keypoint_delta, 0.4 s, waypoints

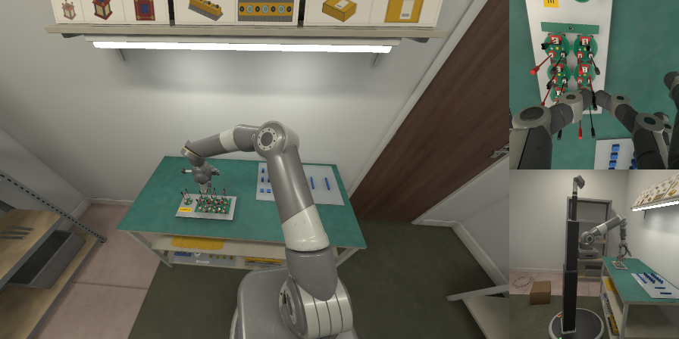R -251 731 582, 1 99 11, 7 -11 99, 0, tips 0 -14 175, 30 94 176, 0 9 177, -30 95 177. Base. Head -7 46. Camera 896, 0 72 70, 100 0 0

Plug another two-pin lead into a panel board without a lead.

R500515500499501501499501501t500509496i500500500m500484493r500500500 B500500500
